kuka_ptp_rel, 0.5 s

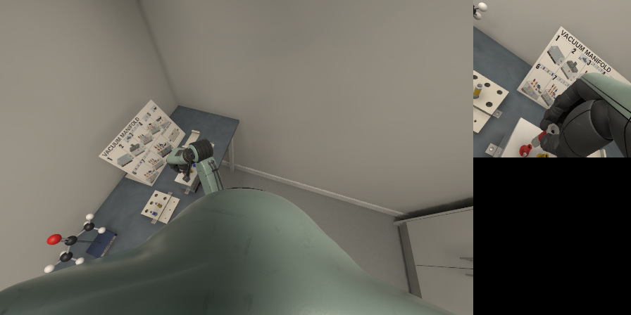R joints -27 4 127 28 -98 -33, 416 295 1071, 2 7 -100, 31 95 7, 4, tips 19 43 148, 31 65 150, 8 67 149, -13 52 67. Torso joints 784. Base. Camera 98 6 1749, 52 5 -86, 9 -100 0

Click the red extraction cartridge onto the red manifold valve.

PTP_REL {A1 -0.02, A2 -1.13, A3 -0.92, A4 -0.71, A5 1.75, A6 -0.76}
GRIP(0.0)
